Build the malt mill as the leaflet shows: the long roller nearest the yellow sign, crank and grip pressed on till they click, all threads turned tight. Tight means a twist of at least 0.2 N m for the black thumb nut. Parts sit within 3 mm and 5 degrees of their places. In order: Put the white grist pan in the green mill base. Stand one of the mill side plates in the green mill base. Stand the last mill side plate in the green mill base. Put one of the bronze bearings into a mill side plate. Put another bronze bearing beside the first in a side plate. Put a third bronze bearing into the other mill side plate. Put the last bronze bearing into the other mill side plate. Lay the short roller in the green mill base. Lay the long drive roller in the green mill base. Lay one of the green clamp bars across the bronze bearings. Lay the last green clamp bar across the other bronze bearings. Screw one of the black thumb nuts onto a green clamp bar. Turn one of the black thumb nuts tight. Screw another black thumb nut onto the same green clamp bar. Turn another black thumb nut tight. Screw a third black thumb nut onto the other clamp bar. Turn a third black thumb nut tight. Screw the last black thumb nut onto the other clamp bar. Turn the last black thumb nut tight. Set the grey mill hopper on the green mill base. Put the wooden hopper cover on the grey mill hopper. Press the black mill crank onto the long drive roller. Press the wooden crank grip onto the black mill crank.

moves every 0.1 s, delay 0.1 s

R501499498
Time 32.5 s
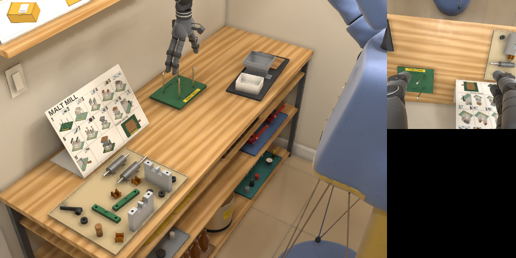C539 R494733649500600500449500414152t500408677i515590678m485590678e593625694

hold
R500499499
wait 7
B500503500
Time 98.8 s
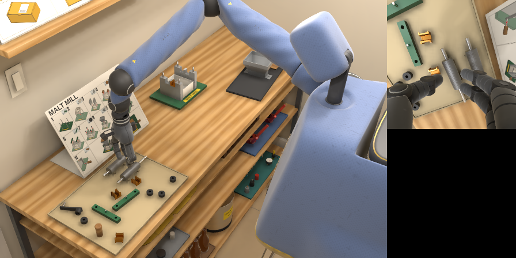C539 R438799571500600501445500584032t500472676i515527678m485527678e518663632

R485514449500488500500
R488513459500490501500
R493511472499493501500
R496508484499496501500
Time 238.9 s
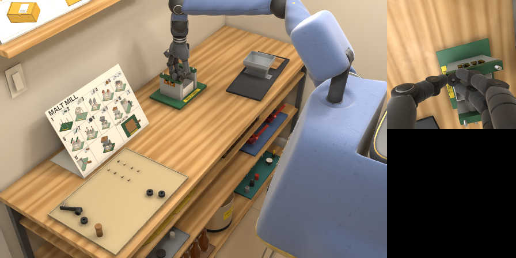C539 R487788704499600499444500583012t500482675i515518678m485517678e593688683

R500497497500514500500
hold
hold
Rt500507497i500493497m500496498e495497499
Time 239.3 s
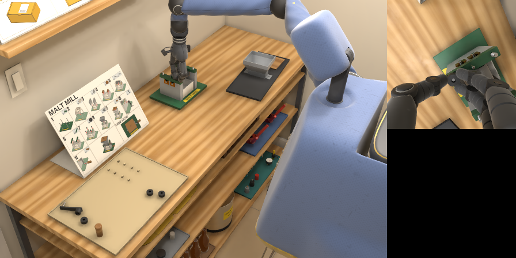C539 R487788703499600499463500593012t500482675i515518678m485517678e593688683

R500498498500496500500t500502500i500498500m500499500
R501498498500479500500t500499500i500501500m500501500e495493498
R501498499500461500500t500498500i500502500m500502500
R501498500500452500500t500496500i500503500m500503500
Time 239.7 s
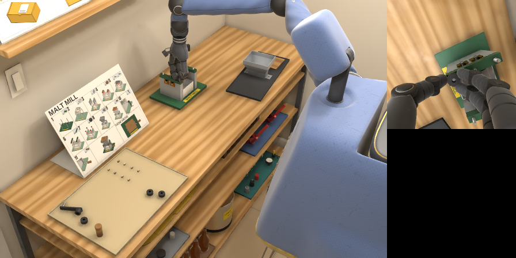C539 R487788703499600499444500583016t500481676i515520679m485518678e593686683

R501499500500451500500t500496500i500503500m500504500e496494498
R501499500501451500500t500498500
R501498500501451501500m500503500
R501498500500452500500t500499500i500502499e497494498
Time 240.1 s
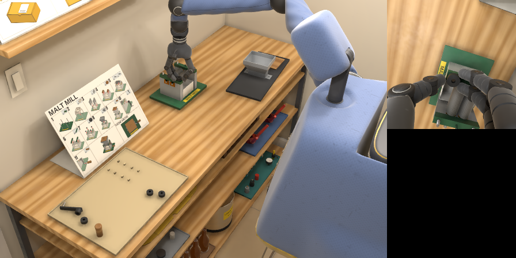C539 R487788704500600499403500524023t500477676i515523679m485522678e592682682

R501498500500452500500t500498500
R499497500501452500500e495492497
R499498500501451500500
R499498500501451500500e493490496
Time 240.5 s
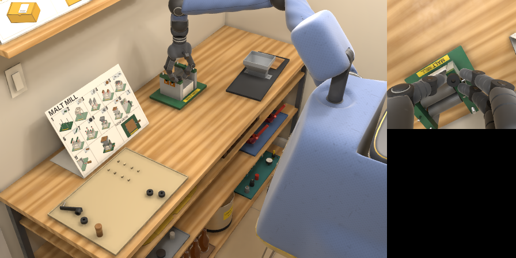C539 R487788704500600499412500453026t500476676i515524678m485524678e591679681

R499498500500452501500t500499500
R500498499500452500500
R499498499501452500500e493491496
R498498499501452501500
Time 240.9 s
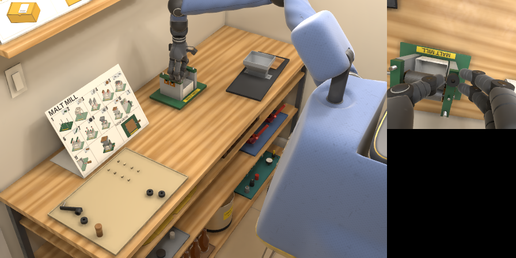C539 R486788705500600499466499406027t500475676i515524678m485524678e590674680

R499497498500452501500
R500498498501452500500e492491496
R499498498501451500500
R499498497501450500500
